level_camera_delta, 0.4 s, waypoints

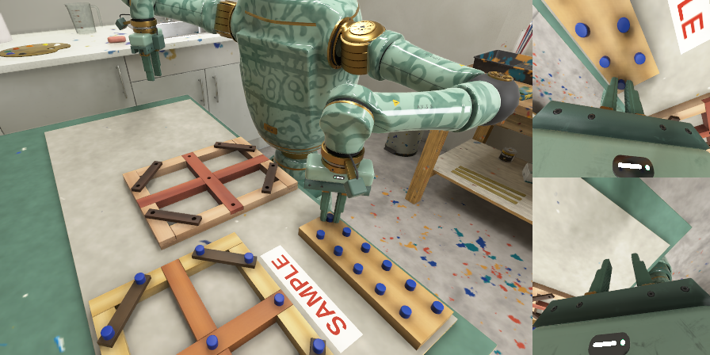R -339 314 940, -1 100 0, 18 0 98, 36. L 129 411 432, 0 100 0, -98 0 18, 13. Base. Camera 454, 1 60 80, 100 -1 0

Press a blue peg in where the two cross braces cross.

R500500500500500500500 L500480501500500500487 B500500500
